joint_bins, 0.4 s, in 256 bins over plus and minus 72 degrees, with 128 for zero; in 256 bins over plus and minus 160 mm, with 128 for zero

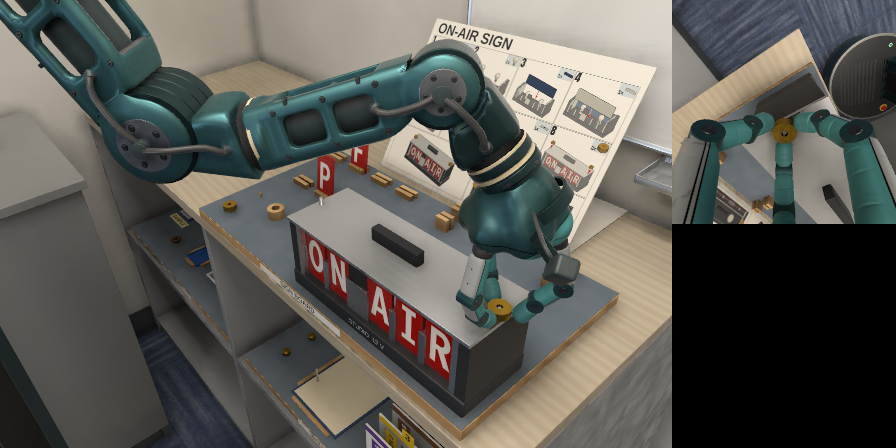R joints 29 22 84 -10 -67 -166, 502 -254 152, 0 0 -100, -74 68 0, 25, tips 0 -20 151, 18 10 151, -19 11 152. Torso joints 830. Base. Camera 220 -598 555, 25 78 -57, 94 -34 -6

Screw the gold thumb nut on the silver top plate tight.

129 128 128 130 128 124 49 128 126 129 131 130 128 127 128 128 128 128 128 128
